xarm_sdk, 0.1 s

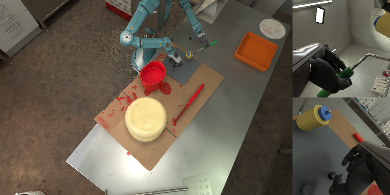R 339 -426 51, 0 0 -100, 97 -25 -1, 18, tips 17 24 106, 17 70 108, 6 44 74. L 524 -234 136, 70 -66 -26, 15 50 -85, 16, tips 16 -29 124, 22 -60 125, 4 -60 125. Base. Camera 337 -1195 1160, -9 35 -93, 94 35 4
right.set_servo_cartesian([339.2, -425.6, 50.8, -179.7, -0.2, 75.3])
right.set_gripper_position(160)
right.move_thumb(17.3, 23.8, 106.0)
right.move_index(17.1, 69.8, 107.6)
right.move_middle(6.1, 44.0, 74.2)
left.set_servo_cartesian([523.8, -234.0, 136.2, -107.2, 27.0, -141.1])
left.set_gripper_position(139)
left.move_thumb(15.9, -29.4, 123.9)
left.move_index(22.0, -59.9, 125.3)
left.move_middle(4.1, -60.4, 125.1)
base.move(0.0, 0.0, 0.0)

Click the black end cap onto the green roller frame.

right.set_servo_cartesian([339.2, -427.1, 38.7, -179.7, -0.2, 75.3])
right.set_gripper_position(166)
right.move_thumb(17.2, 23.6, 106.0)
right.move_index(17.0, 69.7, 107.6)
right.move_middle(6.1, 44.0, 74.3)
left.set_servo_cartesian([523.6, -234.3, 135.9, -107.2, 27.0, -141.1])
left.set_gripper_position(10)
left.move_thumb(17.6, -50.3, 116.9)
left.move_index(20.7, -46.1, 120.3)
left.move_middle(4.6, -52.4, 121.3)
